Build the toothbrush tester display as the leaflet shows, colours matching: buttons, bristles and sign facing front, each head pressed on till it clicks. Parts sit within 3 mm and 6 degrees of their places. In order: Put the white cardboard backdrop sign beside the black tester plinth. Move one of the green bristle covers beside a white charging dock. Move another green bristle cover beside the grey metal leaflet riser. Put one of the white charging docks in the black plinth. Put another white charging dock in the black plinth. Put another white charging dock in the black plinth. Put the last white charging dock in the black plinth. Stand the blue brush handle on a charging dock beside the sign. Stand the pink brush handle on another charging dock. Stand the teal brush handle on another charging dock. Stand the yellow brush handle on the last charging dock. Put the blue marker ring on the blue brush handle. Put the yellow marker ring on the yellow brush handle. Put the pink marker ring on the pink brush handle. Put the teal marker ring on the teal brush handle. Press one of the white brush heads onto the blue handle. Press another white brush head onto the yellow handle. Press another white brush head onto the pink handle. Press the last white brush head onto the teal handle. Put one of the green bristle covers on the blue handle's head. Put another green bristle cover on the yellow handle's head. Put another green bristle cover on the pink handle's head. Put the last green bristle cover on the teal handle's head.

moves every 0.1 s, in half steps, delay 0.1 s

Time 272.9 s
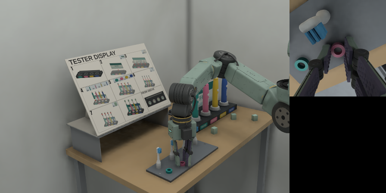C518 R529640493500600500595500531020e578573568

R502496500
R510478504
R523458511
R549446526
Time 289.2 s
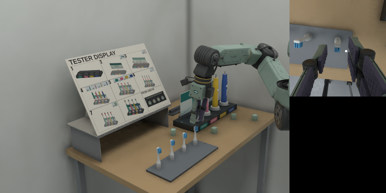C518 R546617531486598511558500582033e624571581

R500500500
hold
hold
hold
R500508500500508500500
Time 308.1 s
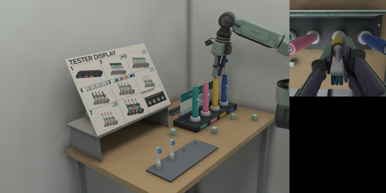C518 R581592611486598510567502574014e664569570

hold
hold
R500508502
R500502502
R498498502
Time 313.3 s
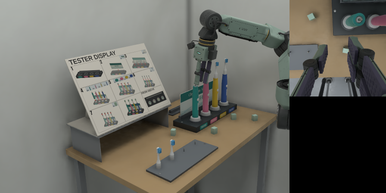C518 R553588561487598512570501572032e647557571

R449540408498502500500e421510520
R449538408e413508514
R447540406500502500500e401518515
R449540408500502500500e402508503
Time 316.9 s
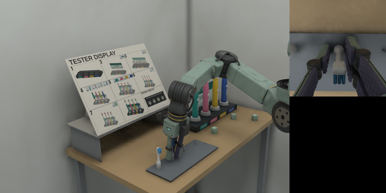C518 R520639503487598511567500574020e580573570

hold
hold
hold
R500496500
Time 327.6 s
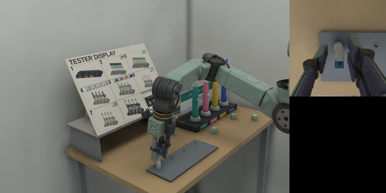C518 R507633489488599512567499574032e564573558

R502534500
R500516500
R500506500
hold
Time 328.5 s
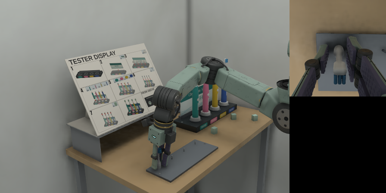C518 R508639489487599512566500575025e564576559

hold
hold
hold
hold
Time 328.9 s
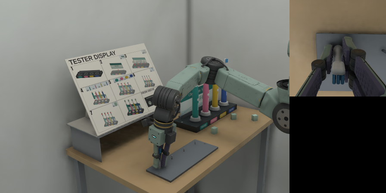C518 R508639489487599512566500575014e564576559

R500498500
R500482500
R502462504
R509448520
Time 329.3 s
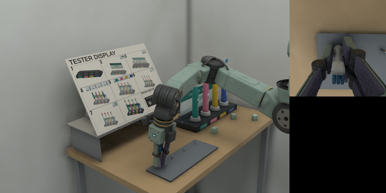C518 R508636489487598512566500575014e564576558

R518442539e537482526
R531444565500502500500e558486543
R538448580e573490552
R542452588
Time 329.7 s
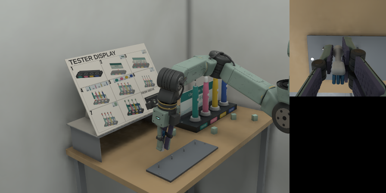C518 R512625499487598511567500575014e572572564

R544454590
R545454592
R542454590
R542454590
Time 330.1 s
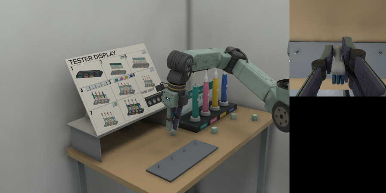C518 R522615518486598511567501574014e590571574

R544454590e579510528
R544454590
R542454590e585490514
R542454590e590472504
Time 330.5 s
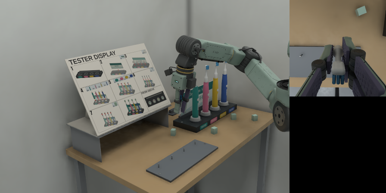C518 R531605536487598511567501575014e607572580

R543452592
R545454592
R543454592e576480492
R542452590e571474486
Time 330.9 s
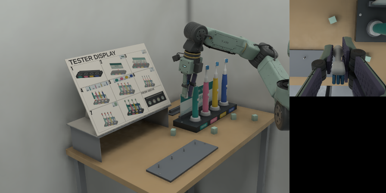C518 R540596555487599511567501575014e624569580

R544452590
R540460586
R536470578e542490490
R527488555e539480486
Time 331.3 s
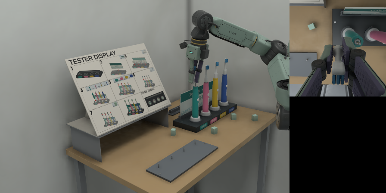C518 R549587573487599511567501575014e636567578

R518504535e531486488
R507510516
hold
hold
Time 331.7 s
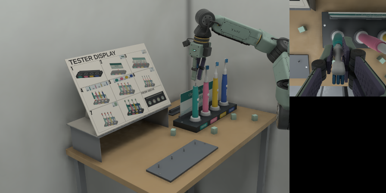C518 R552587579487598512567500575014e642564576

hold
R500504500500498500500
R502510500
R502514500500498500500
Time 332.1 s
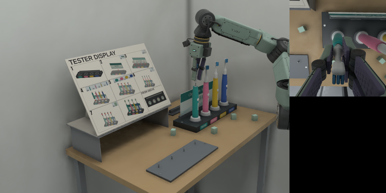C518 R552587579487598512566500575014e642564576

R500516500500498500500
R500518500
R500518500
R500514500
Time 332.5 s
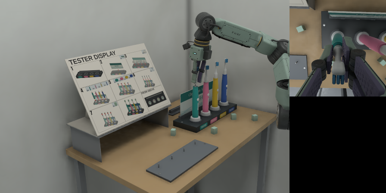C518 R552590579487598512565500576014e643566577

hold
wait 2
R500508500
R500514500
R500518500
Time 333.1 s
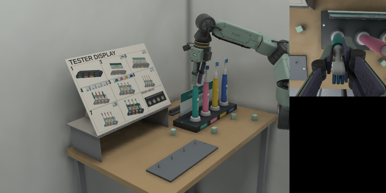C518 R552591579487598512565500576014e643567577

R500522500
hold
hold
R498508502
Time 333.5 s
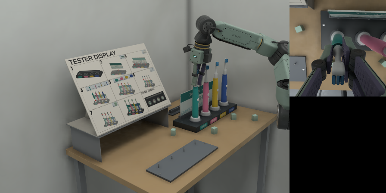C518 R553593579487598512565500576014e644568577

R498502502
R498498502
R500496500
R500494500
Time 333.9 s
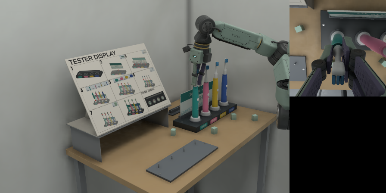C518 R552593579487599511565500576014e643568577

R500496500
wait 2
R500502500
R500506500
hold
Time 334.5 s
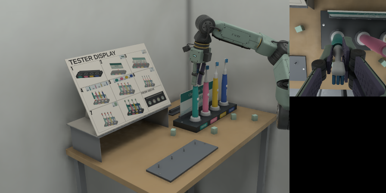C518 R552593579487599511565500576014e643567577

R500502500
hold
hold
R500502500500500500522
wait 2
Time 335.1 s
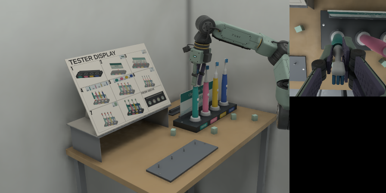C518 R552593579487598512565500576014e644568577

hold
hold
hold
R500488500
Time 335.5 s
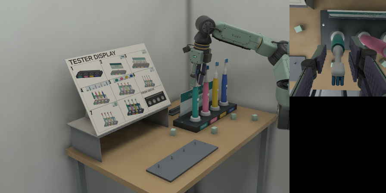C518 R552593579487598511565500576036e644568577

R500468500
R500440500
R500412500
R512406505500494500500
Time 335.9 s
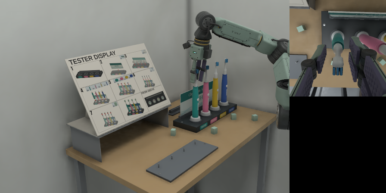C518 R552587579487598511565500576036e642565576

R535422512500482502500
R559448523502472502500
R575476528502464504500e564518493
R584494532502460504500e583514482
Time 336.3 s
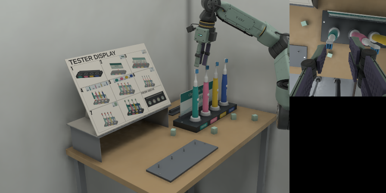C518 R559571581485598510557500582036e644560574

R586500532502460504500e587512474
R586502530502460502500e579516474
R582502530500460504500e573514470
R584506532500460504500e572510464
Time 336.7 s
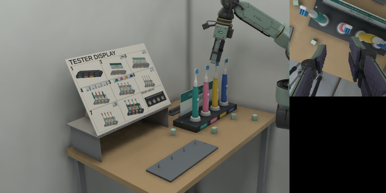C518 R576570588479598507532500595036e660563569

R586514532500460504500e568510463
R582532530500460502500e566520465
R571560527500464502500e564524463
R555586519500472502500e564522457
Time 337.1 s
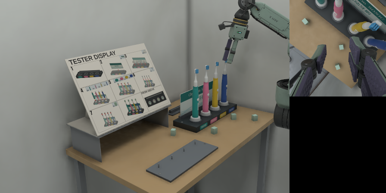C518 R593573594475597501503500600036e675566562

R533604510500484502500e554534467
R512612503e539550486
R502618502e530562497
R502620502
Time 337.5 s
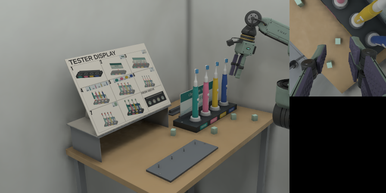C518 R601593596474596497490500599036e686574556

R500618500
R500612500
R500606498
R500586500
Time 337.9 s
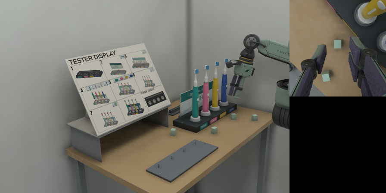C518 R601618597474597497490500600036e691587555

R500560500
R500534500
R500516500
hold
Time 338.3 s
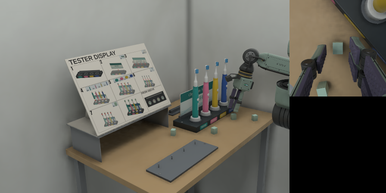C518 R601632596474596497490500600036e693595554

hold
hold
R500520498
R500540498
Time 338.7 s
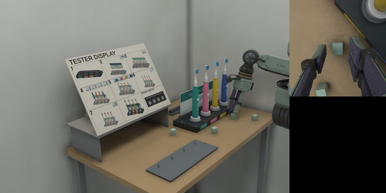C518 R601632596474597497490500600036e693595554

R500546500500498500500
R500536500
R500518500
R500506500
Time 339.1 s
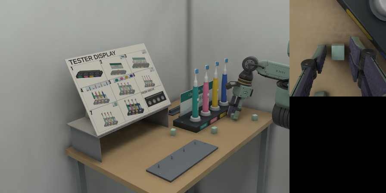C518 R601640596474597497489500599036e693599554

hold
hold
R500500500500500500464
hold
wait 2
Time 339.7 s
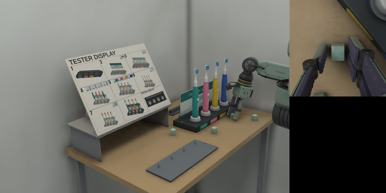C518 R601641596474597497489500599029e693600554

hold
hold
hold
hold
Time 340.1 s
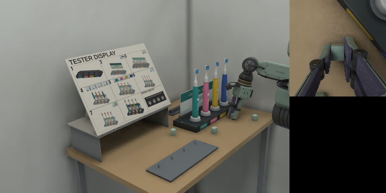C518 R601641596474597497489500599018e693600554

R502486502500502500500
R506460504502506500500
R518432509504514502500
R533410518506524506500
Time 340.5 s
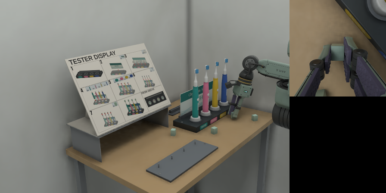C518 R601637597474597498491500600018e693598554

R539398526506532508500
R540394530508536506500
R528394533510536506500
R516392535510538506500
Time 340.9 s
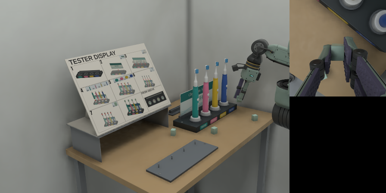C518 R608617601471595509512495599018e697588548

R498392538510538506500
R484390541512540503500
R474392543514538503500
R468394544514538503500e453430518
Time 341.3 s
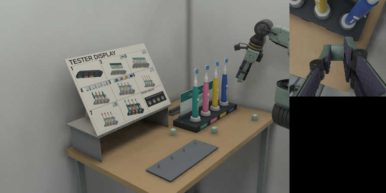C518 R609595609472593523538488592018e694575547

R466402542512536503500e446458539
R466412540510534502500e438476551
R474440531510528500500e448490545
R481470523508520500500e465498530
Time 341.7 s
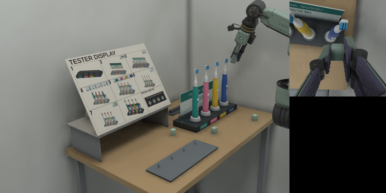C518 R603575617478590537560482578018e683564553

R491494512504512500500e485504517
R498502506502504500500
hold
hold
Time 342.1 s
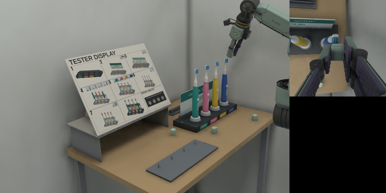C518 R600571621482589542568480571018e678564558

hold
R490504502
R480508507
R479510511500502500500
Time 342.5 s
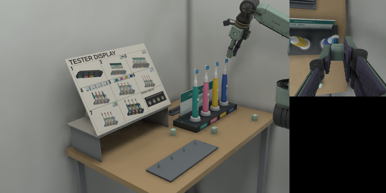C518 R599571621482589542567479571018e678564558

R483510511
R490508508
R494506506
R498504508
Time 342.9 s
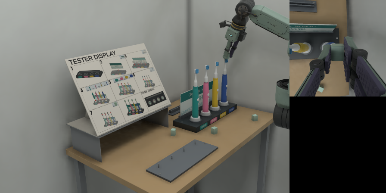C518 R596573623483589543568479570018e676564560

R498502508
R500502506
R500502502
R500504500
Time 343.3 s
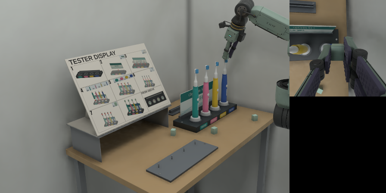C518 R596574624483589543568479570018e675564561

R500506500
R500506500
hold
hold
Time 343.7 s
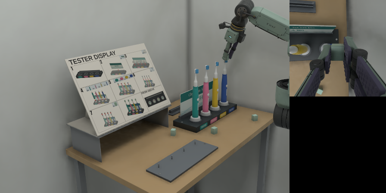C518 R596575624483589543568479570018e675565561

hold
R500500502488500501500
R500502504474500501500
R500506506466500502500
R500510506468500502500
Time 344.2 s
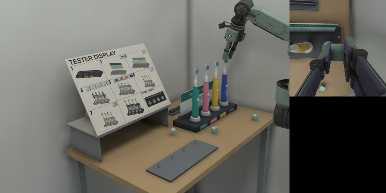C518 R596575625482592535568486572018e673564562

R500512504476500501500
R500516502488500501500
R500518500496500500500
R500516500
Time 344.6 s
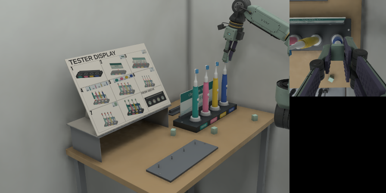C518 R596577626481596518568499573018e668565566

hold
R500504500
hold
hold
R500502500498500500518
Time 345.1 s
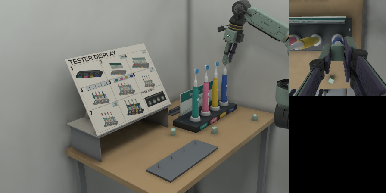C518 R596579625481596518568500573018e669566566

hold
R500502500500500500500
hold
hold
